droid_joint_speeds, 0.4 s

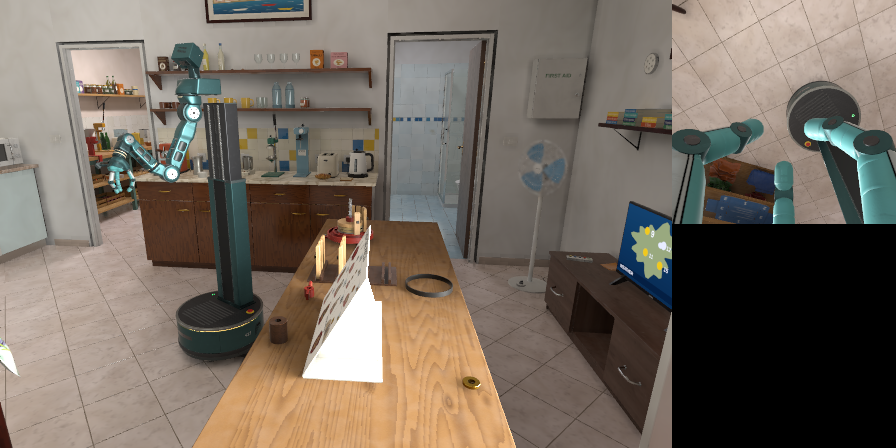R joints 8 19 122 20 -104 161, 479 -22 235, 1 0 -100, -93 -37 -1, 44, tips 0 -30 152, 26 15 153, -26 15 152. Torso joints 798. Base. Camera 1359 2079 635, -74 -61 -28, -64 77 0

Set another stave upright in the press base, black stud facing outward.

[-0.01, 0.00, 0.00, -0.01, 0.00, 0.01, 0.70, 0.000, 0.000, 0.000, 0.000, 0.000, 0.000, 0.000, 0.000, 0.000, 0.000, 0.273, 0.030, 0.578]
